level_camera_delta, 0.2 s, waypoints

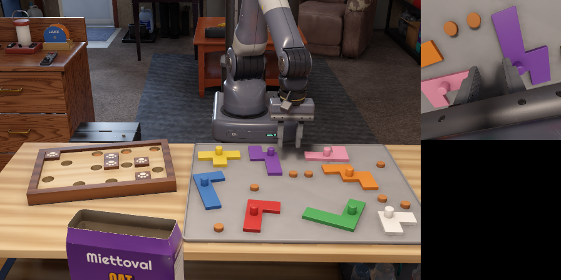R 207 616 1231, -1 100 1, -100 -1 3, 36. Base. Camera 1548, 0 44 90, 100 1 0

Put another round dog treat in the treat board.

R561500494500500499500 B500500500
